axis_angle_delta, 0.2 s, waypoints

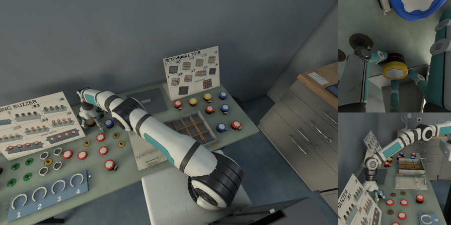R 684 475 830, 3 29 -96, -34 90 26, 61, tips 0 -38 146, 111 -36 131, 23 31 147, -22 31 147, -111 -36 131. Base. Camera 12 166 1687, 54 -19 -82, -33 -95 0

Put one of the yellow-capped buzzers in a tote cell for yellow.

position: 0.0 0.0 0.1; rotation: 0.66 -0.69 -0.30 0.1; gripper: 6.0; thumb: 0.0 0.0 0.0; index: 0.3 -0.1 -0.3; middle: -0.1 0.0 0.0; ring: 0.0 0.0 0.0; little: -0.2 -0.1 -0.2
base: 0.0 0.0 0.0
